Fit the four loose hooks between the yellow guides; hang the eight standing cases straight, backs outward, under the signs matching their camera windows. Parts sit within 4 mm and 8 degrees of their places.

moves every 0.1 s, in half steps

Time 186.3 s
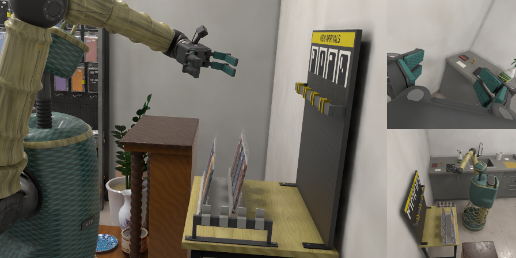C513 R517521534555523420418501443112e418485482

hold
B500500497
B500500490
B500500480
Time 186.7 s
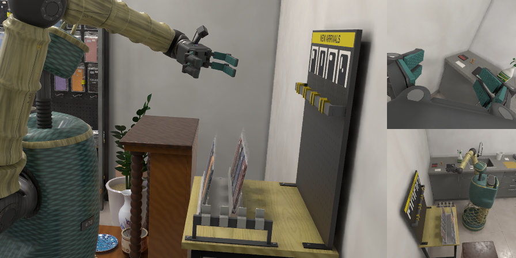C513 R517521532554523419417501444112e417485482

B500500469
B500500459
R498500498 B500500452
R498500498 B500500444
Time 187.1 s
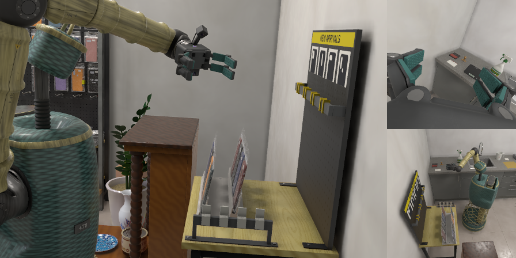C513 R513521516544523413411501455112e408485479

B500500437
B500500431
R500500500 B500500427
R500500500 B500500424
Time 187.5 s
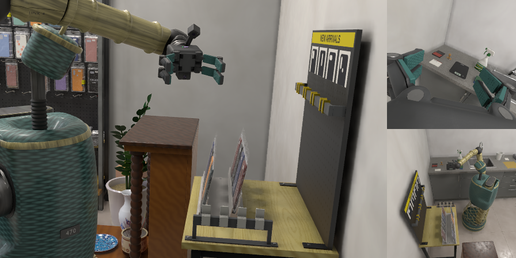C513 R500521486522523405403501477112e391485475

B500500422
B500500422
B500500423
B500500425
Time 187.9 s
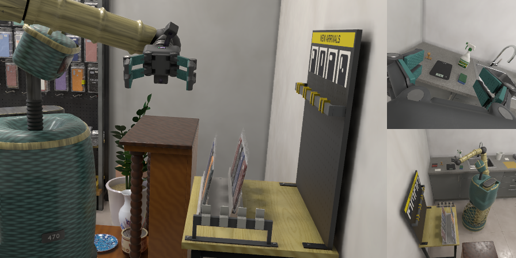C513 R480521460499523403400501501112e372485475

B500500428
B500500434
B500500439
B500500447
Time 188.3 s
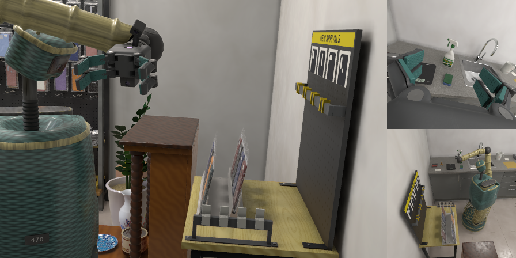C513 R459521443480523405402501521112e356485479

B500500455
B500500465
B500500474
R504500502 B500500483
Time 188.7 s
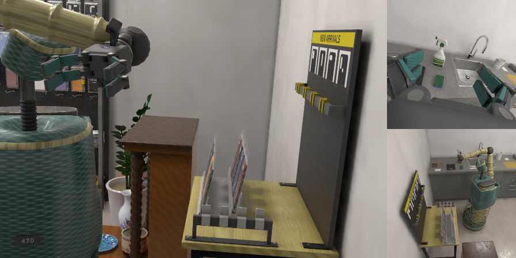C513 R449521437471523407405501530112e347485483

hold
B496500499
B488500501
B479500501
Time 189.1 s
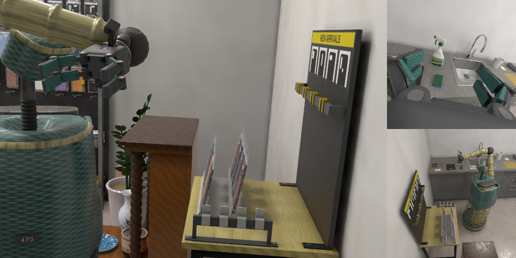C513 R447521439470524408405501531112e346485486

B471500501
B464500501
B457500501
B451500500
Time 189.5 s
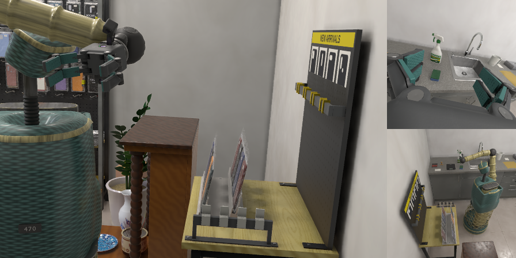C513 R443521453470524408405501531112e342485501

B445500500
B440500501
B436500501
B433500501
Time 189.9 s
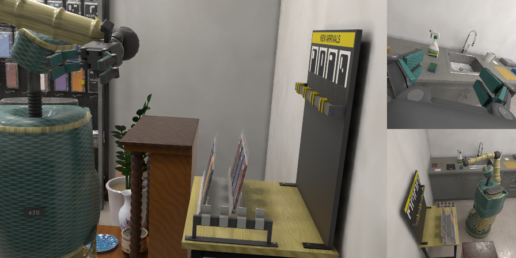C513 R437521478470523407405501531112e336485527

B432500501
B430500501
B431500501
B433500501
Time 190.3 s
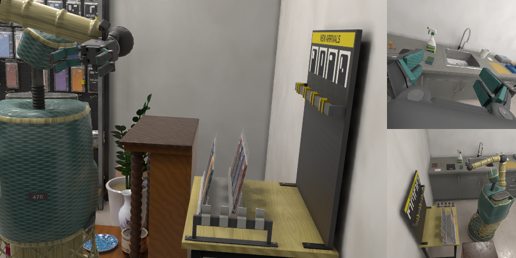C513 R429521512471523407405501530112e328485556

B435500500
B438500500
B443500501
B449500501
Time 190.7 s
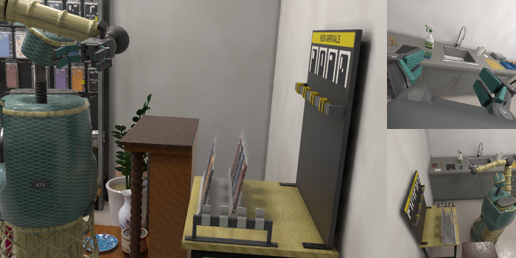C513 R423521536471523407405501530112e321485582

B454500500
B462500500
B469500501
R502500498 B477500501
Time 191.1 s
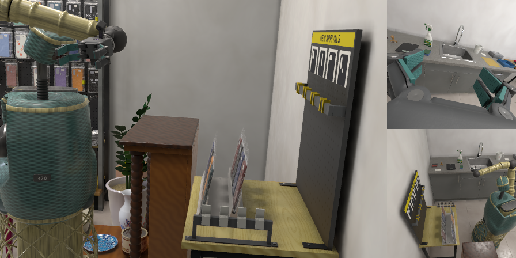C513 R418521553471523407405501530112e317485599

B485500500
hold
B499500503
B500500508
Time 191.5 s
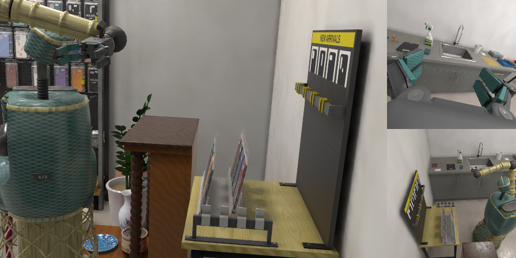C513 R418521556472524407404501529112e316485603

B501500515
B501500522
B500500529
B500500535
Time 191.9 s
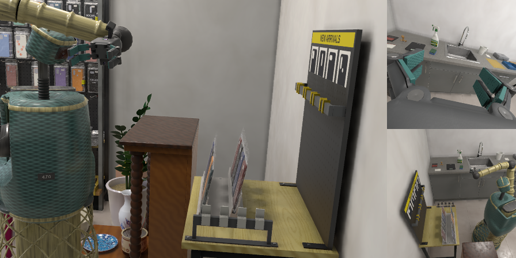C513 R427521562479523405402501522112e321485601

R502500502 B500500541
B500500546
B500500552
B500500557
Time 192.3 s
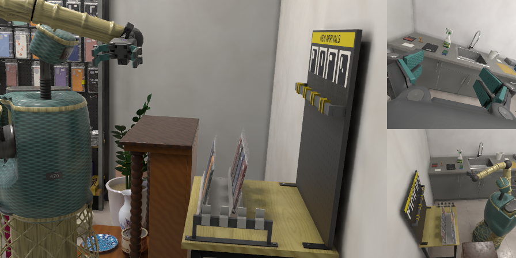C513 R443521574493523403400501507112e332485597

B500500561
R502500502 B500500566
R502500502 B500500570
B500500574
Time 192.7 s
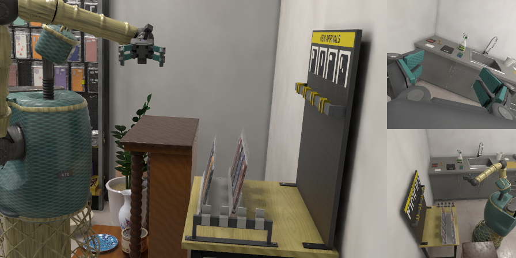C513 R462521595513523404401501487112e348485595

B500500577
B500500579
B500500581
R500500502 B500500581
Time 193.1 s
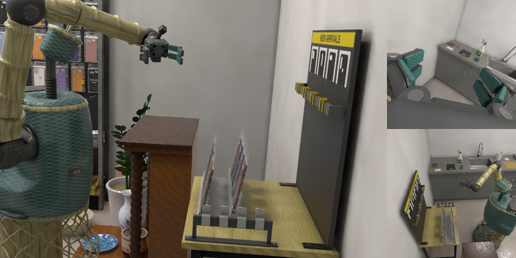C513 R478521624536523410407501463112e368485596

B500500582
B500500584
B500500582
B500500581
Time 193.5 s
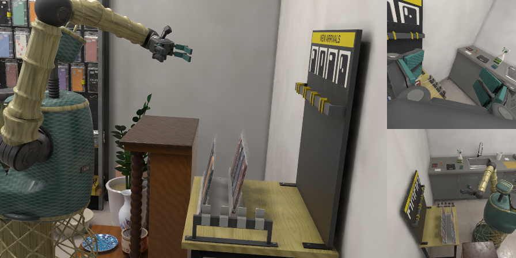C513 R486521654555523420418501443112e387485603

B500500581
B500500579
B500500577
B500500573
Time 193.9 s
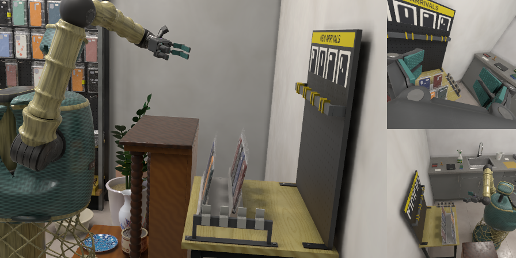C513 R487521691575523438436501423112e404485613

B500500570
B500500566
B500500561
B500500558
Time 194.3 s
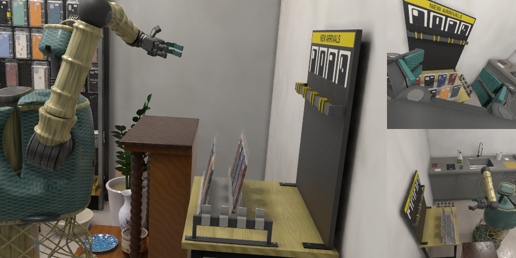C513 R481521718586523454453501412112e415485625

B500500552
B500500546
R500498498 B500500541
B500500535
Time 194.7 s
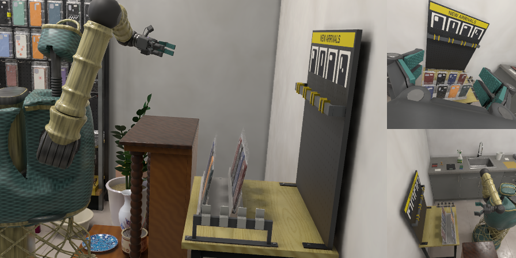C513 R475521733591523465464501407112e422485635

R500500498 B500500529
B500500523
B500500516
R502500498 B500500509
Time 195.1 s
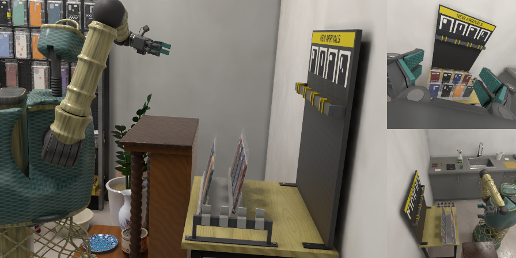C513 R470521742593523472471501404112e425485640

hold
hold
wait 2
R500498500
R500492500e500492500
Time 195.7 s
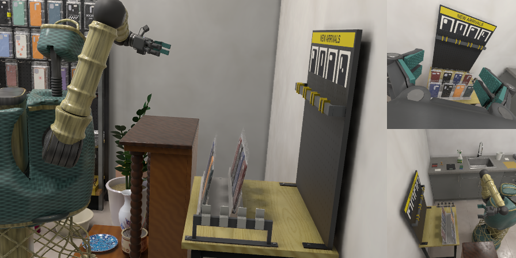C513 R470521742593523473472501404112e425485640

R500482500e500482500
R498470500e500470500
R498460500e500462500
R500452500e498458500
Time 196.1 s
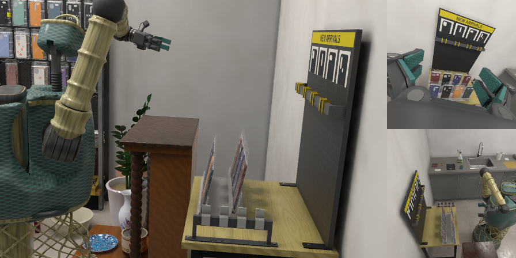C513 R470514742593523473472501404112e425479640

R500452500e496458498
R500458500e498460500
R500460500e500460500
R500460502e500460500
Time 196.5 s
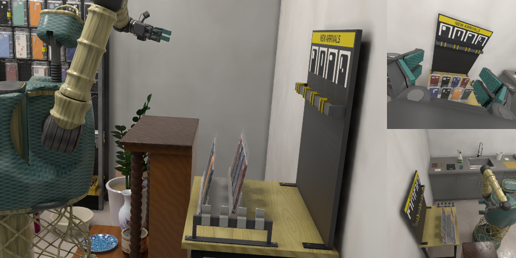C513 R470504742593523473472501404112e424470640

R500458500e500460500
R498462500e500460500
R500462500e500460500
R500460500e500460500
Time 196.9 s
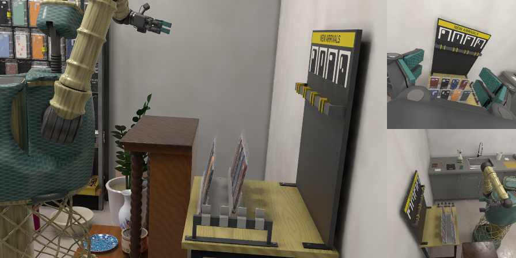C513 R470495742593523473472501404112e424461640

R500458500e500460500
R500458500e500460500
R500460500e500460502
R498464500e500460502
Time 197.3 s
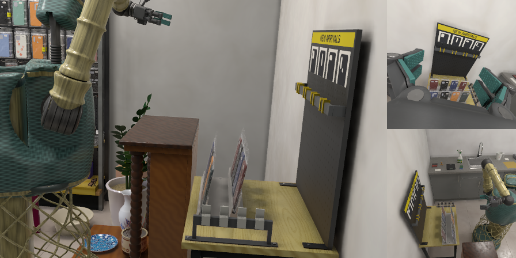C513 R470487742593523473472501404112e424452640

R498464502e500460502
R500460502e500460502
R500460500e500460500
R500464500e502460500
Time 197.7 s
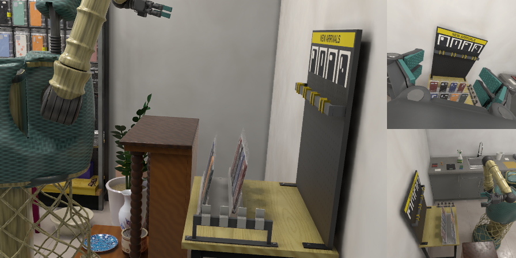C513 R470478742593523473472501404112e424443640

R500472500e504460502
R500484500e504474502
R500494500
hold
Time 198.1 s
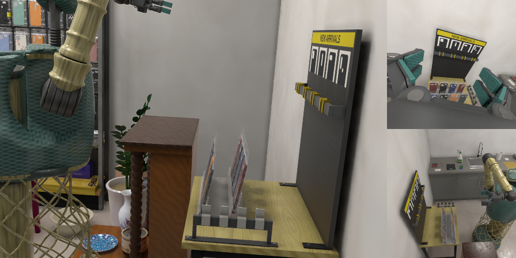C513 R470474742593523473472501404112e425438640

hold
hold
hold
R502508492500502500460
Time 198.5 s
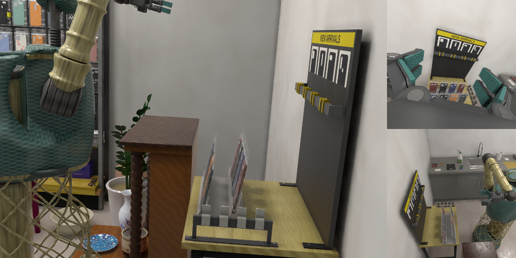C513 R470474742593523473472501404112e425438640

R507520482502502502460
R514536463504504502460e519504477
R519554447504508502460e524506469
R520566435504510504471e528508464
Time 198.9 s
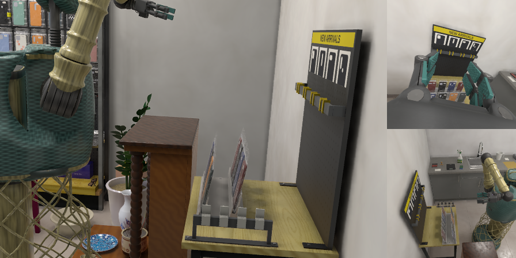C513 R472480736592525471469502405067e428438635

R520570431504510506500e530510460
R520570429506512506500e530510460
R522572429508514506500e532512462
R522572429508514506500e534514464
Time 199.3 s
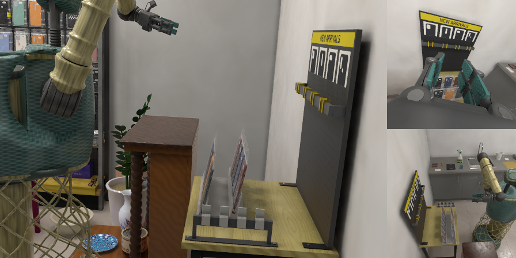C513 R478498719588530464460506408042e435441626

R522572429508514508500e534516464
R522572429508516508500e534518464
R522570429508518508500e534520466
R522570431508518508500e534522466
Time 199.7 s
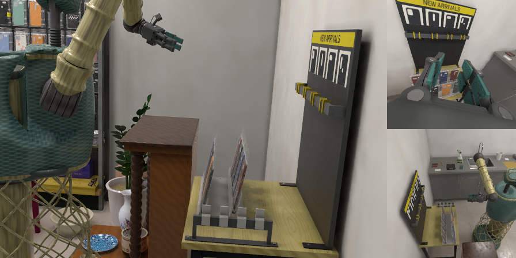C513 R483514703582536456450510414042e443445618

R522574431511520509500e538524464
R522572431513522509500e514510469
R522572429513522509500e494500472
R518570431513522509500e510510467
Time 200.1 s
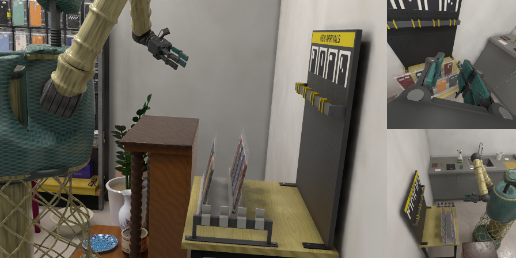C513 R488528689573544448438513423042e446447611

R518570431513522509500e532524460
R524572431513522509500e540532454
R526574428515524511500e541538450
R522574429515526511500e541540446
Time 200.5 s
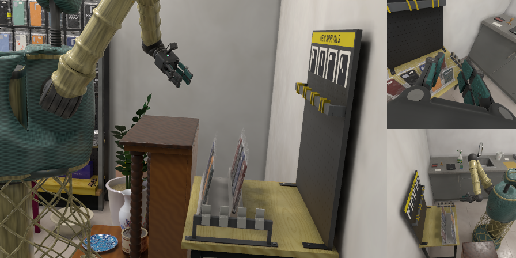C513 R493547671559556441423515438042e454454601

R520572431515526509500e539542446
R522572433513524509500e535546442
R524572433513522509500e535550438
R522574433515522509500e531552436
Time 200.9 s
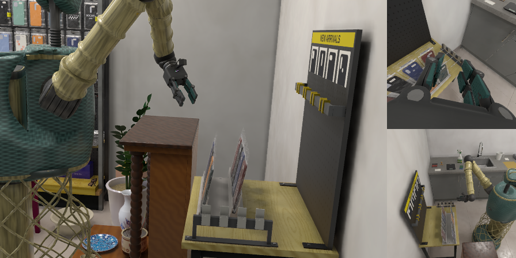C513 R498563655543566438412515455042e463464588

R522574431513524509500e528552434
R522572433513522509500e524556435
R522574435513520509500e520558433
R522572435510520507500e515558435
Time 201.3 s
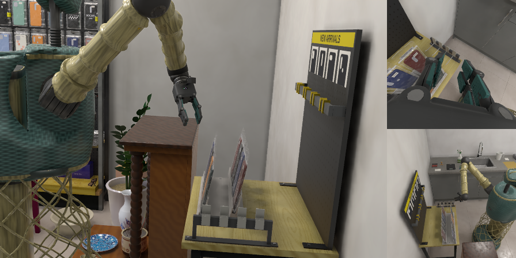C513 R504580640527574439405511472042e468476573

R524574435510520507500e513560435
R524574435510518505500e509560435
R522574435510516505500e507560438
R525574437508514506500e503560440
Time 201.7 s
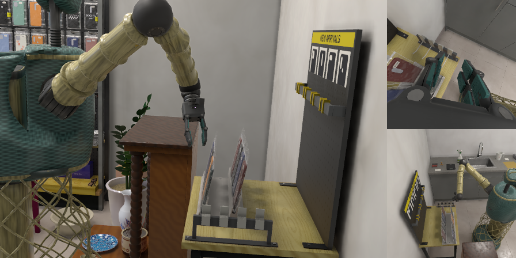C513 R508595627515579441401508486042e471490559

R525576437508514506500e501560446
R525576437508514504500e499558450
R525574439506512504500e500554454
R523578441506510504500e500554460
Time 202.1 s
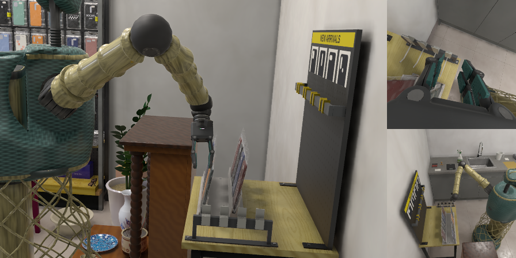C513 R515614611504584446400504498042e471503548

R525580443506510504500e500554464
R521574451506508502500e500548472
R516570459504508502500e505542480
R511550473502506502500
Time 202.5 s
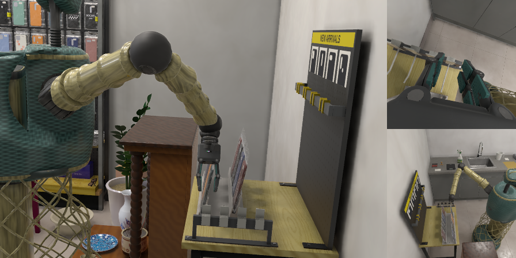C513 R519629600499586449400501505042e472514542

R505530488502502500500
R502512496
hold
R500498500500500500500
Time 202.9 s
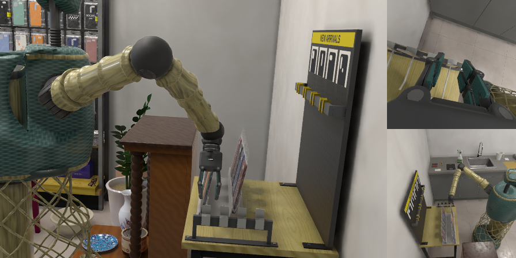C513 R520636597497586450400501507042e472516541

hold
R500500502
R496506502
R492514502
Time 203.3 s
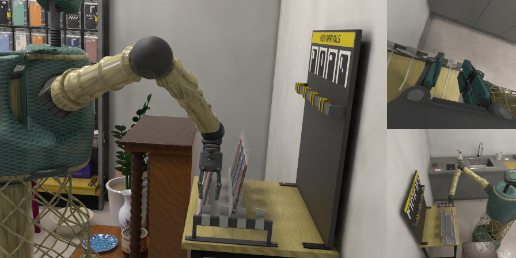C513 R520636597497586450400501507042e472516541

R492524502500502500500
R492532502e510518501
R494536502
R498534500
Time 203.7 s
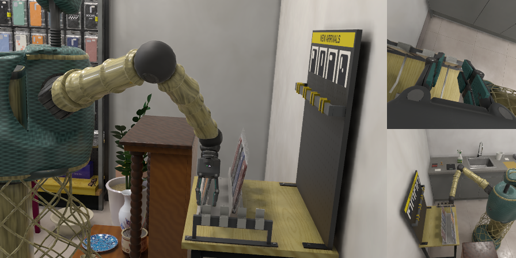C513 R519642597496586450400500508042e475519543

R500526500
R498518502
R498508502
R500502500502500500478
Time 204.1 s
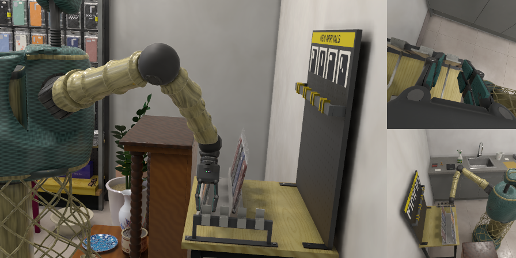C513 R518647597496586450400500508042e477520544

hold
hold
hold
R498496502
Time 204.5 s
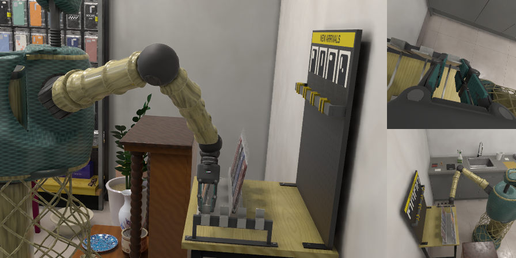C513 R519647597496587451400500508029e477521544

R498486502
R498470502e487492491
R500448502e479484485
R500428504500498500500e471472484
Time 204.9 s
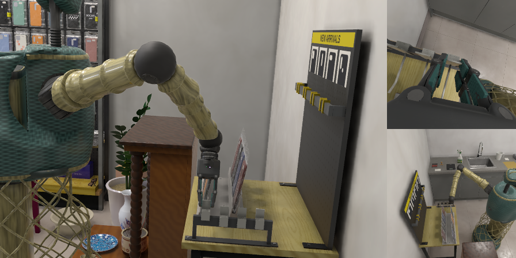C513 R519641597497587451400500508029e474518541

R501408510498492500500e467464486
R503394518498488500500e465458490
R508384532498484500500e472450502
R514382545498482502500e483446515
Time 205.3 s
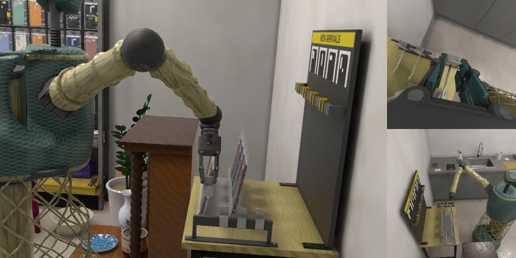C513 R520619601501587451400501499029e466509539

R523384559500480502500e492440530
R530390568500476500500e500440544
R534400576498474500500e509442552
R539406584500472500500e513446557
